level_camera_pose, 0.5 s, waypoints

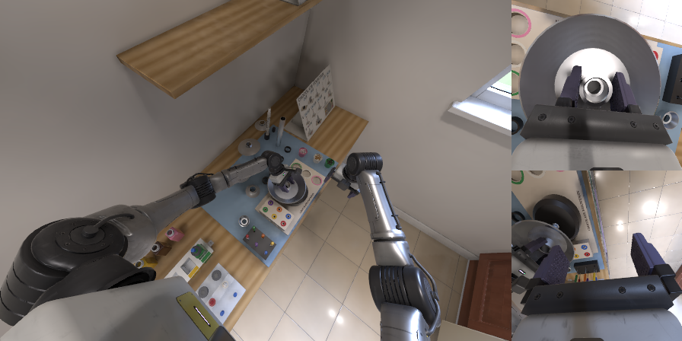R 335 632 266, 0 100 0, 77 0 -64, 94. L 155 767 322, 51 76 -39, -60 -1 -80, 43. Base. Camera 1714, 0 88 47, 100 0 0
R584658316500600500577500436094 L539692331551576461440499420043 B500500500

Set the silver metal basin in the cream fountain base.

L551691332557577470454500411033
